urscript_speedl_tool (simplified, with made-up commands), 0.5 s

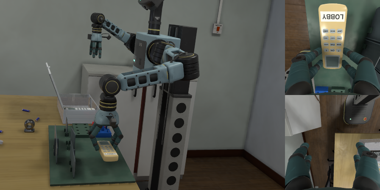R -270 253 2064, 0 100 0, 29 0 -96, 112, tips 19 -66 131, 19 66 131, -19 66 131, -19 -66 131. L -89 455 1114, 0 100 0, -94 0 -33, 44, tips 19 30 130, 19 -30 131, -19 -30 131, -19 30 131. Base. Camera 525, 2 23 97, 99 -10 0

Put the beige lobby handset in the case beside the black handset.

right: speedl(in_tool([0.000, -0.001, 0.000, 0.00, 0.00, 0.00]), a=5)
right: rq_move(0)
right: set_thumb([0.000, 0.000, 0.000])
right: set_index([0.000, 0.000, 0.000])
right: set_middle([0.000, 0.000, 0.000])
right: set_ring([0.000, 0.000, 0.000])
left: speedl(in_tool([-0.252, -0.001, -0.035, 0.00, 0.00, 0.00]), a=5)
left: rq_move(189)
left: set_thumb([0.000, 0.000, 0.000])
left: set_index([0.000, 0.000, 0.000])
left: set_middle([0.000, 0.000, 0.000])
left: set_ring([0.000, 0.000, 0.000])
set_base([0.000, 0.000, 0.000])
